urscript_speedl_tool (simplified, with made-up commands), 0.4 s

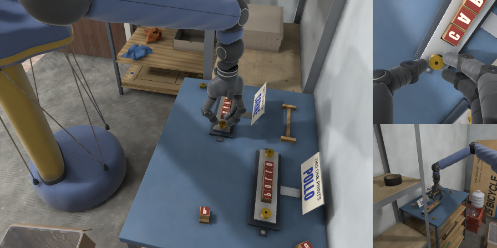R 113 698 734, -1 100 0, 98 1 22, 22, tips 0 -23 175, 15 21 177, -15 22 178. Base. Camera 761, -1 70 71, 100 1 0

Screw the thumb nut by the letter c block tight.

speedl(in_tool([-0.005, 0.001, 0.000, 0.01, 0.01, -1.80]), a=5)
rq_move(211)
set_thumb([0.000, -0.003, 0.001])
set_index([0.000, 0.000, 0.000])
set_middle([0.000, 0.000, 0.000])
set_base([0.000, 0.000, 0.000])
